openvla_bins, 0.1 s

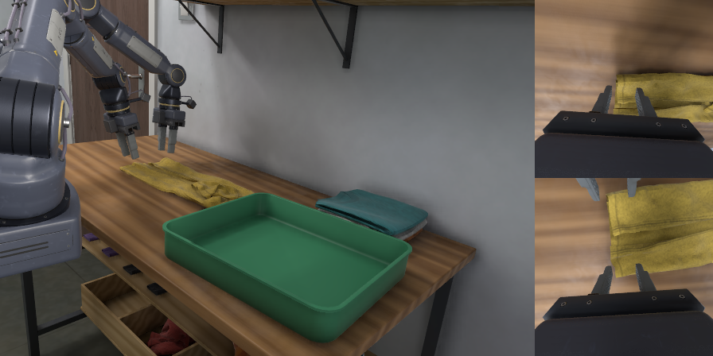R -401 -73 1232, 12 90 41, 72 20 -66, 42. L -317 -94 1324, -12 98 16, 72 20 -66, 42. Base. Camera 392, 8 -95 -30

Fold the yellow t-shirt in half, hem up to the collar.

128 128 128 128 128 128 97 128 128 128 128 127 128 99 128 128 128
